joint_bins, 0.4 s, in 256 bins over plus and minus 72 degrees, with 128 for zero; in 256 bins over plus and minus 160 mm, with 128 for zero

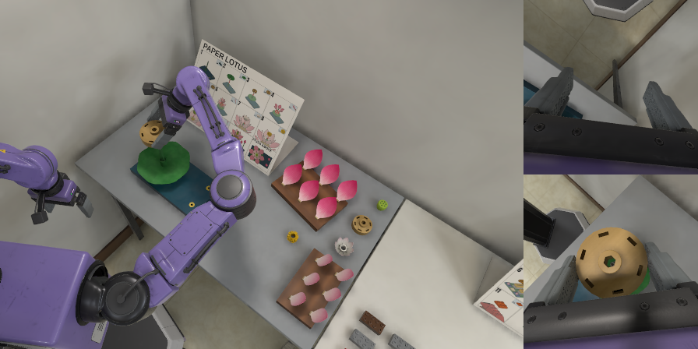R joints 107 42 77 75 -9 -103 130, 550 -154 231, -23 56 -80, 92 38 1, 87. L joints 158 10 53 128 -15 -59 87, 300 20 179, 0 0 -100, 0 100 0, 94. Torso joints 645. Base. Camera -79 -472 1085, 53 0 -85, 11 -99 7

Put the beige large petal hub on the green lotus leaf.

125 129 127 130 124 133 123 223 128 128 128 128 128 128 128 255 128 128 128 128
